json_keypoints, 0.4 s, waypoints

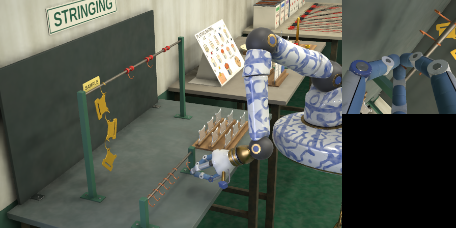R 407 378 66, 86 0 -51, 51 1 86, 0, tips 0 -7 146, 8 5 146, -6 4 146. Base. Camera -136 1674 855, 40 -83 -38, -91 -42 -4
{"arm": {"points": [303.4, 378.4, 127.6, 401.6, 377.9, 57.8, 411.8, 378.2, 75.0], "thumb": [0.0, -6.7, 146.1], "index": [8.1, 4.9, 146.3], "middle": [-6.2, 4.1, 146.3]}, "base": [0.0, 0.0, 0.000]}

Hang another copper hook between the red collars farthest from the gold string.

{"arm": {"points": [294.0, 378.9, 145.4, 396.1, 378.6, 81.5, 405.3, 378.8, 99.5], "thumb": [0.0, -5.2, 145.3], "index": [5.1, 3.8, 145.3], "middle": [-2.9, 3.5, 144.7]}, "base": [-0.2, 0.0, 0.000]}
